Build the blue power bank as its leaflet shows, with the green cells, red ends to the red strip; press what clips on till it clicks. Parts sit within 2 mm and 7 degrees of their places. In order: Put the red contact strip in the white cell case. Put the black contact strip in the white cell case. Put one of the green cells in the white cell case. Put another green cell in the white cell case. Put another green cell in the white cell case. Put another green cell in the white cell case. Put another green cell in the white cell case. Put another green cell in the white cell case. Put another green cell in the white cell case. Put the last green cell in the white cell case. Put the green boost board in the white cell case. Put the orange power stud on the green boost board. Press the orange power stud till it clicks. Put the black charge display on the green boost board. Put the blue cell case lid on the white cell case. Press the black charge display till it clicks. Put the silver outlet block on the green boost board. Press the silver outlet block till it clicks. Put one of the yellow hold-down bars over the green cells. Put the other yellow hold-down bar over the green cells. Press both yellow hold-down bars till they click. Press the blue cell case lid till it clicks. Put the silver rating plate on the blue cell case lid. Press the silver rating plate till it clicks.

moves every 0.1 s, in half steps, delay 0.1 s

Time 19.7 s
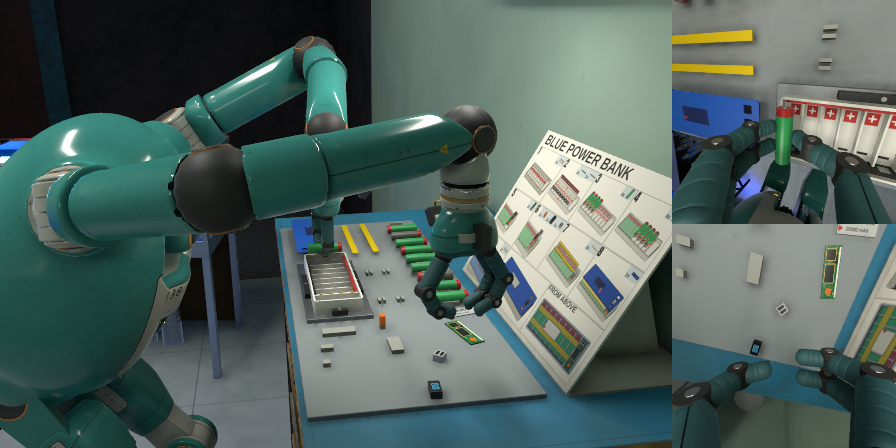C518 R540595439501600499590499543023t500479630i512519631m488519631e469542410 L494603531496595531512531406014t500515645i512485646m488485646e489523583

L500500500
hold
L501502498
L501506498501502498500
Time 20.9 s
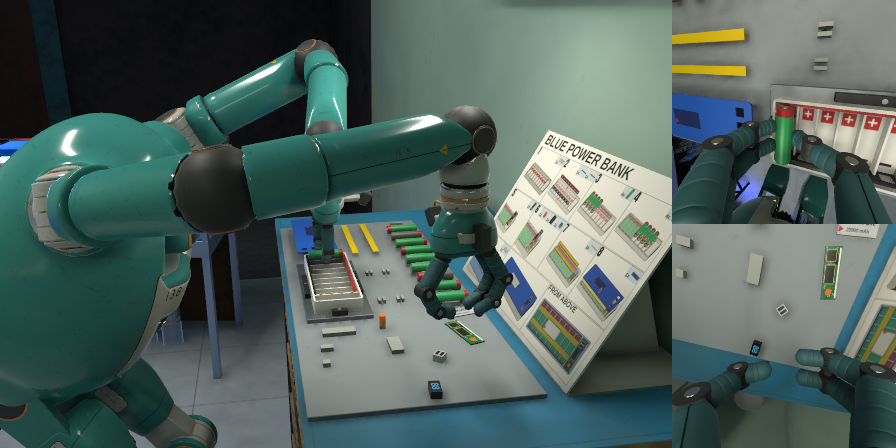C518 R540595439501600499590499543023t500479630i512519631m488519631e469542410 L494606530498595531512531406014t500515645i512485646m488485646e490525581

L500500500
hold
Lt500492497i500506498m500506498
Lt500497499i500502499m500502499
L500498500t500501500i500499500m500499500
L500496500t500502500i500498500m500498500
L500494500498498499500t500503500i500497500m500497500
L502490501498486499500
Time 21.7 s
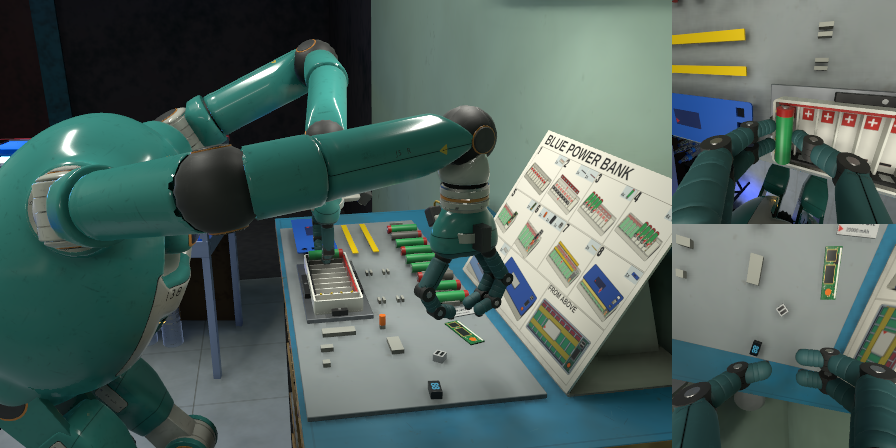C518 R540595439501600499590499543023t500479630i512519631m488519631e469542410 L494605530498595531512531406018t500517645i512483646m488483646e490524581

L504484505498466499500
L515482517494434498500t500501500
L527484532492408497500t500501500e488490556
L540488549492396495500
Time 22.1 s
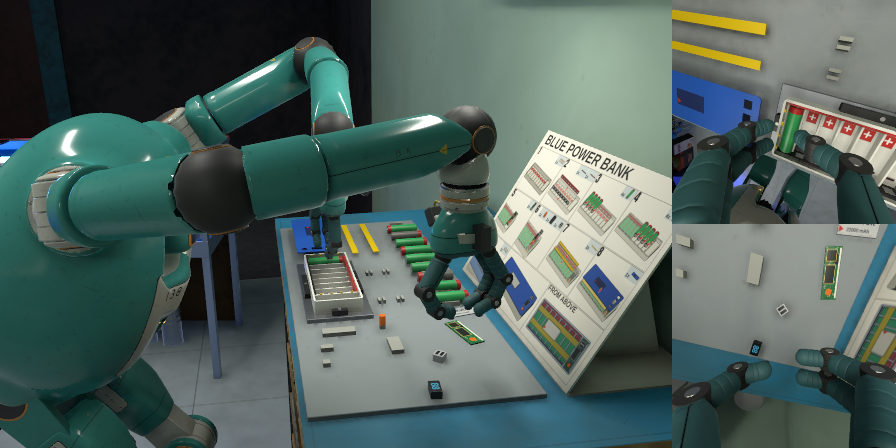C518 R540595439501600499590499543023t500479630i512519631m488519631e469543410 L496602532489596525546527415021t500519645i512481646m488481646e489523589

L551490561494394491500
L558494573497394491500
L562498580498394492500e469498578
L568502586499394490500e467498569
